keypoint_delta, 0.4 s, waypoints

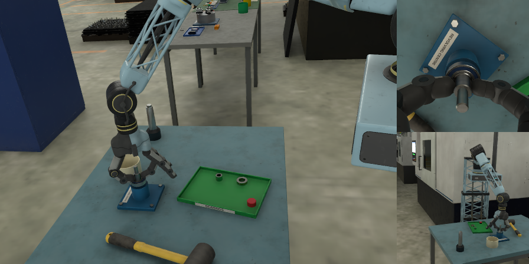R -247 662 931, 0 100 0, 93 0 37, 19, tips 0 -22 157, 30 109 170, 0 20 159, -30 106 171. Camera 1591, -4 48 88, 100 9 0

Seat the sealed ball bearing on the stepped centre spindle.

R528440502494500504503500506t500496500i500498502m500503499r500503498
